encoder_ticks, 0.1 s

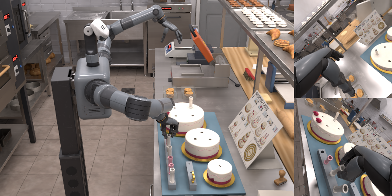R joints 80 82 -95 131 -127 40 -125, 423 -118 157, 0 0 -100, 86 51 0, 17, tips 17 27 124, 25 60 125, 6 61 125, -13 40 66. L joints 56 105 -35 87 113 -74 -10, 545 512 480, -1 0 -100, -96 27 0, 96, tips 17 13 122, 29 -106 123, 6 -107 125, -18 -107 121. Torso joints 813. Base. Camera 148 -1612 1138, 10 89 -45, 99 -12 -2
2960,2984,967,3540,597,2498,622,17,17,27,124,25,60,125,6,61,125,-13,40,66,2684,3243,1651,3041,3332,1202,1932,96,17,13,122,29,-106,123,6,-107,125,-18,-107,121,813,0,0,2048

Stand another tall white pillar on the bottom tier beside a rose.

3008,3005,986,3550,689,2522,576,1,18,42,121,24,52,123,6,58,123,-13,40,63,2685,3241,1651,3039,3330,1201,1932,96,17,13,122,29,-106,123,6,-107,125,-18,-107,121,813,0,0,2048
